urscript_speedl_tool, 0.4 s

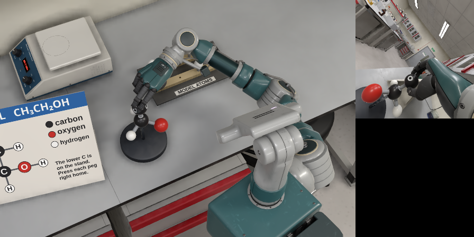R -123 1321 943, -54 78 -32, -34 -55 -77, 36, tips 16 21 124, 24 73 126, 7 72 125, -10 43 56, -22 42 51. Camera 1528, -1 83 56, 100 1 0

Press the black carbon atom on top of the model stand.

speedl(in_tool([0.013, -0.021, 0.027, 0.00, 0.00, 0.00]), a=5)
rq_move(198)
set_thumb([0.000, 0.003, 0.000])
set_index([-0.001, -0.002, 0.000])
set_middle([-0.002, 0.000, 0.002])
set_ring([0.000, 0.000, 0.000])
set_little([0.000, 0.000, 0.000])
